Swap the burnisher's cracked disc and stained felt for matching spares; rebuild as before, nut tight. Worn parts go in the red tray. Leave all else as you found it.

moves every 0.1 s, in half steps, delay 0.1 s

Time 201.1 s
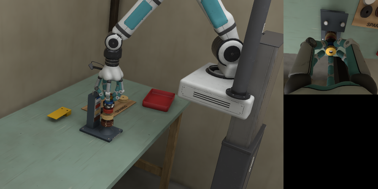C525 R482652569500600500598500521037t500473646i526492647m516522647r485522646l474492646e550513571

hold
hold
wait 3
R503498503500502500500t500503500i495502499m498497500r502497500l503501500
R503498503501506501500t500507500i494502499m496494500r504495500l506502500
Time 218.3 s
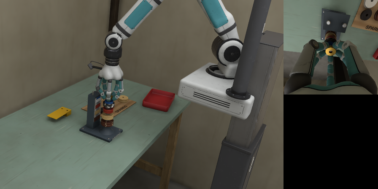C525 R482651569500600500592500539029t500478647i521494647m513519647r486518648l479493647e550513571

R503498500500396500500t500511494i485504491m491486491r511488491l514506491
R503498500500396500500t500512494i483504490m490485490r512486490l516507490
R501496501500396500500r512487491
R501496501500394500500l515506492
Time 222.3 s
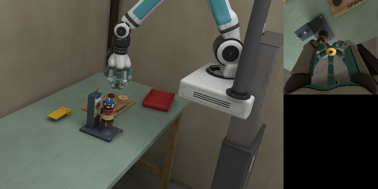C525 R490643584500600499593500464026t500480646i520494646m513517646r488517646l481494646e560507576

R536566564501526499500r512488491
R534574559501524501500
R531580550501522501500
R527582543500518500500
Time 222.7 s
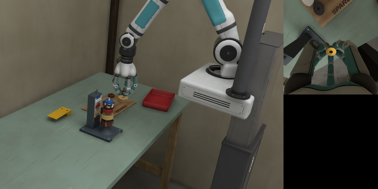C525 R497659598500600500584500446026t500480646i520494646m513517646r488517646l481494646e554511584

R521588535500514500500
R516592526501510501500
R512592516503506500500
R508586509
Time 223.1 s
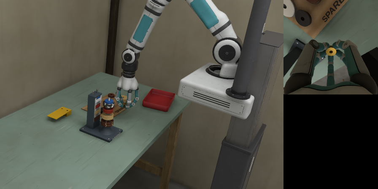C525 R501679605500600500579500438026t500480646i520494646m513517646r488517646l481494646e542521592

R504570504t500511494l514506492
R504552502
R503530500
R503516500
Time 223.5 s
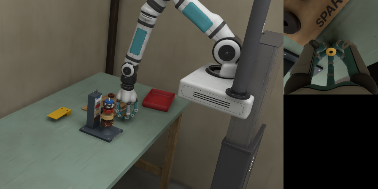C525 R501694605501600500579500438026t500480646i520494646m513517646r488517646l481494646e532533595

Rt500509496i485503492m489489493r511490493l511504494
R503500500499502501500t500507497i487502494m491491494r509492495l509504496
Rm490491494
R503498500500500500500r509492494
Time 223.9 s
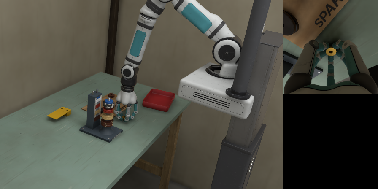C525 R501695605500600500578500437026t500480646i520494646m513517647r488517647l481494646e531535596

Rl510504495
hold
Rt500505497i490502495m493493495r507494495l507503496
R501498501500502500500t500502499i497501499m497498499r503498499l503501499
R501498501500504500500t500499500i501500500m500501500r500500501l499500500
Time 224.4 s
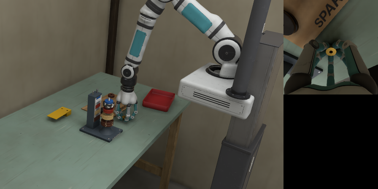C525 R501695605500600500578500438026t500479646i520494646m513518647r487518646l480494646e531535596

R503498500500506500500r500501500
R503496500500506500500t500499500m500501500r500501500l499500500
R503482500t500499500i500499500m500501500l499500500
R503460500t500497500i502499500m502502500r498502500l497499500
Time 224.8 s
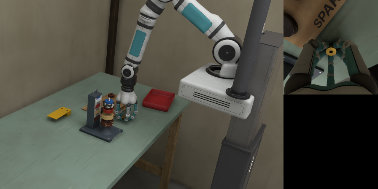C525 R501695605500600500576500435030t500478647i522494647m514519647r486519647l479494647e531535596

R501432499499504501500t500493499i507497499m504505499r496505499l494498499
R500412494500508500500t500493500i507497500l493497500
R494402487500518500500i505498500r497504500
R488400478500528500500m501502500
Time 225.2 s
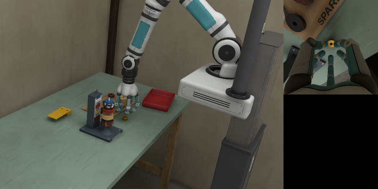C525 R501682605500600500574500432040t500472646i527492646m517523646r484522646l474492646e539525593

R483402466500542500500
R480404459500554500500
R475412448499566499500
R471420440499574499500
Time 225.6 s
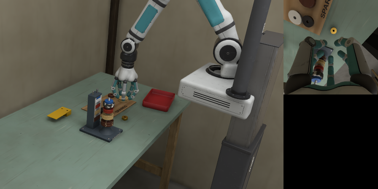C525 R497660598499600501550501413044t500470647i528491646m518524646r482524647l471491647e552512585

R468436437499580501500
R468450437499584501500
R468468437499584499500
R467482439499584499500
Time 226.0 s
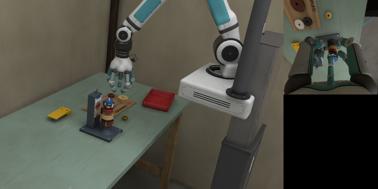C525 R490646584500600501492500400044t500470647i528491646m518524646r482524647l471491647e558507577

R469504442499580501500
R473528446499574501500
R484542464499552501500
R494542484499524501500
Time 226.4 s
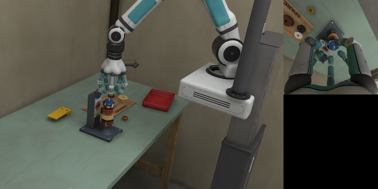C525 R483647571500600500437501422044t500470647i528491646m518524646r482524647l471491647e553510572

R501532499
R504520502
R504510502
hold
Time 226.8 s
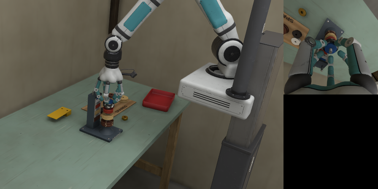C525 R482654569500600500429500429044t500470647i528491646m518524646r482524647l471491647e548514571

hold
Rr500499500
R503498500500502500500t500504500i497501500m498497500r502497500l504501500
R503498500500504500500t500508500i493502500m496495500r504494500l507502500
R501498501500504500500t500508500i490503500m494492500r503496500l510503500
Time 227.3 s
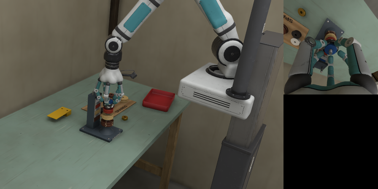C525 R482655569500600500429500430043t500471647i528491647m517524646r483524647l472491647e548514571

R501498501500506500500i495502500m497496500r503496500l505502500
R503498500500506500500t500502499i499500499m500500499r501498499l501500499
R503500500501504501500t500505498i494502497m497496497r504494497l506502497
Rt500508496i490503494m494492495r507490494l511503494
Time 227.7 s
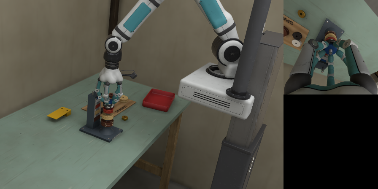C525 R482655569500600500426500433034t500476648i524492648m515520647r485521648l476493648e548514571

R503498500500502500500i490503495r506491495
hold
Rm495493497l509503496
hold
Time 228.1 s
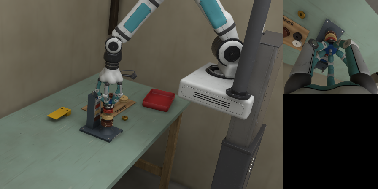C525 R482655569500600500425500434032t500477647i523493646m514520646r486520647l477493646e548514571

R503490500
R503478500
R503460500
R507446499
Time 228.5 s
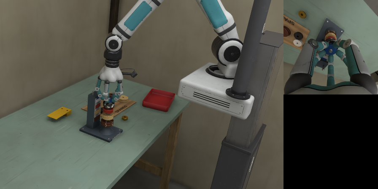C525 R482652569500600500425500434032t500477647i523493646m514520646r486520647l477493646e549513571

R535444491
R565456480
R587482471
R594512470
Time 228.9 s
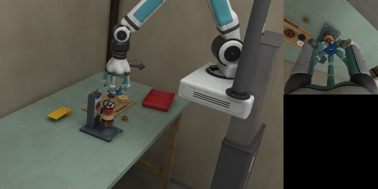C525 R491642566500600500425500434032t500477647i523493646m514520646r486520647l477493646e560506571

R578552476
R555582483
R533600489
R520606495
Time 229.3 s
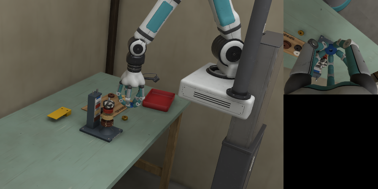C525 R506655561500600501425500434032t500477647i523493646m514520646r486520647l477493646e562506568

R514608498
R510606499
R507600499
R506592500
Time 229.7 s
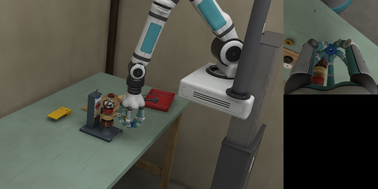C525 R508679560501600500425501434032t500477647i523493646m514520646r486520647l477493646e543518565

R506572500i491502496m495492496r505491496
R503548500
R503528500
R501514501
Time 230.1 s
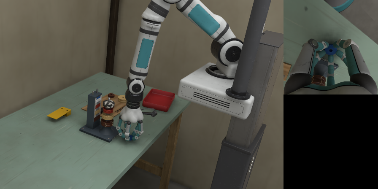C525 R509694560500600500425500434032t500477647i523493646m514520646r486520647l477493646e531531563

R501504501
hold
R503500500
hold
Rt500505497i493501497m497494497r503493497l507503497
R503500500500502500500t500502499i498500499m499498499r501498499l502501499
R503500500500504500500t500499500i501500500m500501500r500501500l499500500
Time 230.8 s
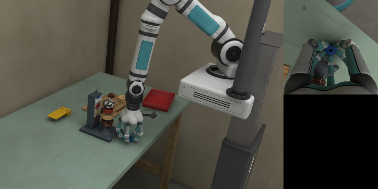C525 R509695560500600500425500434032t500476647i523492646m514519646r485520647l477493647e530533563

R503500500500506500500m500501500
R503498500500506500500t500499500i501500500m500501500r499501500
R503488500t500499500i501500500m501501500l499500500
R503474500t500497500i503499500m502502500r498502500l497499500
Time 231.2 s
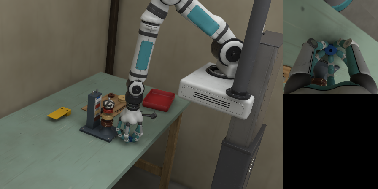C525 R509695560500600500423500437035t500475647i525492647m515521647r485521647l476492647e530533563

R501450501t500493500i506498500m504505500r496505500l493498500
R501430501t500491500i509497500m506508500r495507500l491497500
R501414501t500491500i509497500m506508500r495507500l491497500
R500406503i506498500m504505500
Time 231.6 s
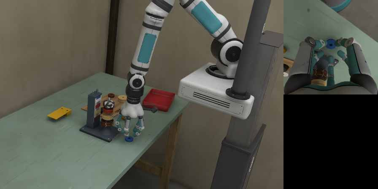C525 R508685560500600500422500437046t500469647i529491647m518525647r482525647l470491647e537525564

R497404503500498500500l497499500
R493404504
R488404505500498500500
R483406508500496500500
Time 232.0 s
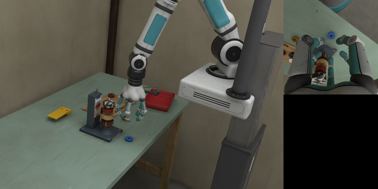C525 R507665560500600500423500436058t500463647i535489647m522530647r479530647l465489647e553511567

R468414512499494499500
R452428519499492499500
R432456523500492500500
R418484528500492500500
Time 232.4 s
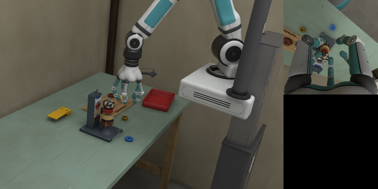C525 R500646563500600500426500433058t500463647i535489647m522530647r478530647l465489647e564504570

R422516530500494500500
R436538525501496501500
R465552515
R491558505
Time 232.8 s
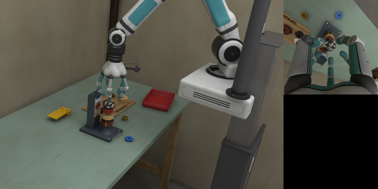C525 R483648568500600500429500429058t500463647i535489647m522530647r478530647l465489647e553511571

R503546500
R504528499
R504512499
R503502500500500500500
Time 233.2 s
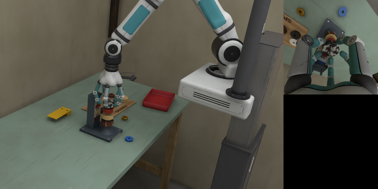C525 R482658569500600500429500429058t500463647i535489647m522530647r478530647l465489647e546516571

hold
hold
R504498502500502500500t500503500i498500500m499499500r501498500l502501500
R503498500500504500500t500506500i495501500m497496500r503495500l505502500
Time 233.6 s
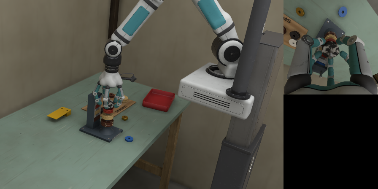C525 R482659569500600500429500429058t500463647i535489647m522530647r478530647l465489647e545516571

R501498501500506500500i492502500m495493500l509503500
R501498501500506500500t500506500i495502500m497496500r504495500l505501500
R503498500499506501500t500501500i495502500m497496500r504495500l506501500
Rt500504498i497501498m498497498r503496498l504501498
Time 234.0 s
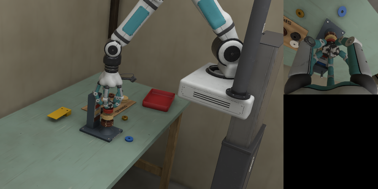C525 R482659569500600500427501432048t500468647i531490647m519526647r481526647l470490647e545516571

R503498500500504500500t500507497i492503496m495493496r505493496l509503496
R503496500500506500500t500508496i490503495m494492495r506492495l510504495
R503482500m494492496
R503464500t500507497i491503497m495493497
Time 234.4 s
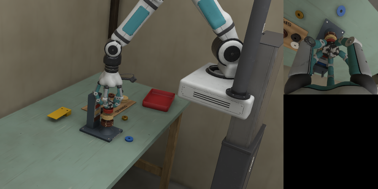C525 R482659569500600500424500435046t500469647i530490646m518525646r482525647l471491647e545516571

R503442500
R507428505m496494498l508503497
R520432525500498500500
R534448550500494500500
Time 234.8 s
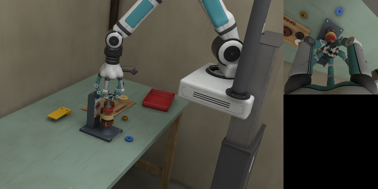C525 R482648569500600500424500435045t500469646i529490646m518524646r482525646l472491646e553511572

R546474572500492500500
R556498584501494499500
R560514588
R557522588
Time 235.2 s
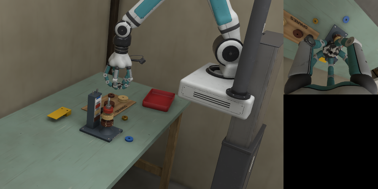C525 R491641583500600500427500432045t500469646i529490646m518524646r482525646l472491646e562506577

R559526587
R559528587500502500500
R559528587500504500500
R559528587
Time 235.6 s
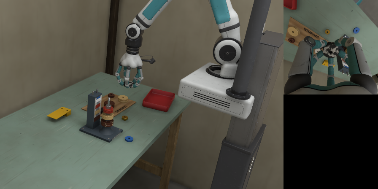C525 R503647603500600499427499432045t500469646i529490646m518524646r482525646l472491646e565505584

R557528585503504500500
R556528587503504500500
R559528587501504499500
R559528587
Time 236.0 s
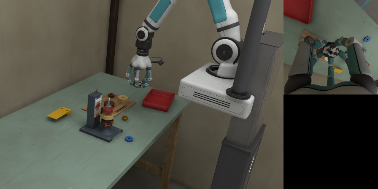C525 R515654622499600500425499434045t500469646i529490646m518524646r482525646l472491646e565507594

R556528587503502500500
R557528585503504500500
R559528587m495495497r505491496
R557528588500504500500
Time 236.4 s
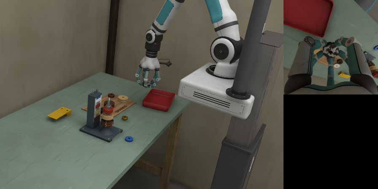C525 R528660641500600500423500436045t500469646i529490646m518524646r482525646l472491646e566510606

R556528587
R556528587501504499500
R556528587
R555530582503502500500
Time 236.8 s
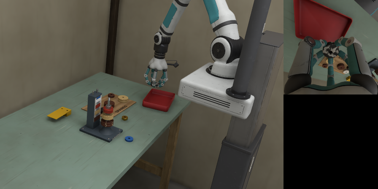C525 R541668663500600499421499438045t500469646i529491646m518524646r482525646l472491646e570518622

R547540571503502500500
R537548553501502499500
R520544531501502499500
R508530512i491501496r506492496
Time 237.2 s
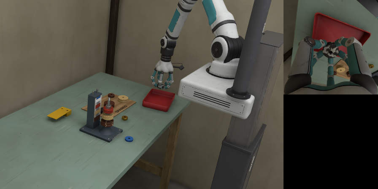C525 R550676676500600499421499439045t500469646i529491646m518524646r482525646l472491646e572525631

R501514501
hold
hold
hold
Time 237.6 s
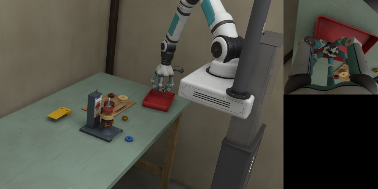C525 R550680678500600500420500440045t500469646i529490646m518524646r482525646l472491646e571528634

R501498499
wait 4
R500498497
hold
R500498497
hold
hold
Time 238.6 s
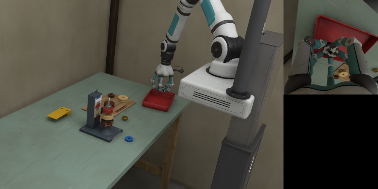C525 R550680678500600500420500440045t500469646i529490646m518524646r482525646l472491646e571528634

R503514495
R505534490
R503552492
R502558496
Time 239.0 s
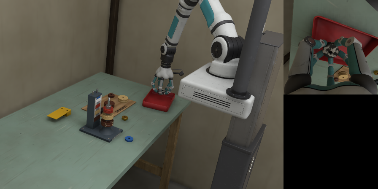C525 R551686677500600500420500440045t500469646i529490646m518524646r482525646l472491646e570530636

R503544497
R501524499
R501510499i492502497m496494498
R501502499
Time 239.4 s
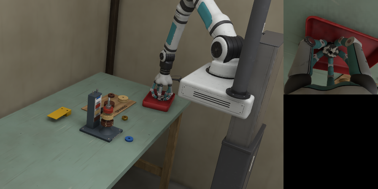C525 R551694676500600500420500440045t500469646i529490646m518524646r482525646l472491646e568538641

hold
hold
R501498499500498500500t500503499i496501499m498497499r503496498l503501499
R501498499500496500500t500499500i499500500m500501500r500499500l501500500
R501498499500494500500i501500500r500501500l499500500
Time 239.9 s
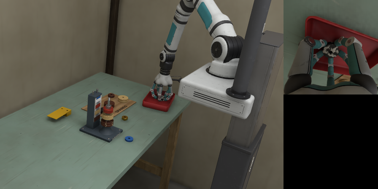C525 R551694676500600500421500439045t500469646i529490646m518524646r482525646l472491646e568538641

R501498499500494500500t500499500m500501500r500501500
R501490499i501500500m501501500r499501500l499500500
R501478499t500499500
R501460499t500496500i503499500m502503500r498503500l497499500
